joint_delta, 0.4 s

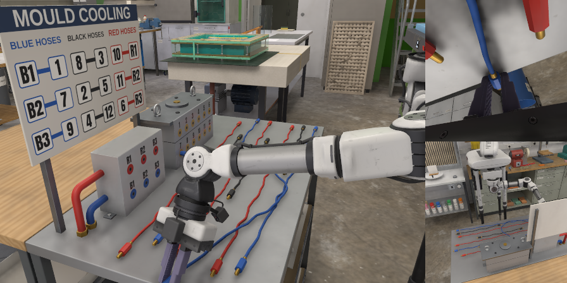R joints -85 95 104 89 -64 -72 -87, 685 483 16, 12 50 -86, -97 26 1, 15. Torso joints 586. Base. Camera 424 891 489, 35 -85 -38, -93 -38 -2

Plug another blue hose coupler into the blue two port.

R469546458534449509593485 T499
